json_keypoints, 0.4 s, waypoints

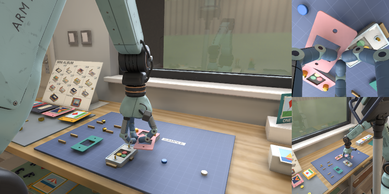R 365 180 54, 0 -1 -100, -58 81 0, 8, tips 0 -14 133, 9 6 133, -10 6 132. Base. Camera 6 -218 338, 69 68 -26, 70 -71 0
{"arm": {"points": [365.3, 180.5, 173.9, 373.5, 168.3, 54.0, 356.9, 191.3, 53.9], "thumb": [0.0, -14.2, 132.5], "index": [8.7, 6.1, 132.8], "middle": [-9.9, 6.4, 132.2]}, "base": [0.0, 0.0, 0.000]}

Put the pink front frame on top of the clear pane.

{"arm": {"points": [335.6, 212.4, 169.3, 339.8, 200.6, 49.3, 329.4, 225.1, 49.4], "thumb": [0.0, -12.7, 131.5], "index": [7.7, 4.1, 131.8], "middle": [-9.8, 6.0, 132.1]}, "base": [-0.7, -0.1, 0.000]}
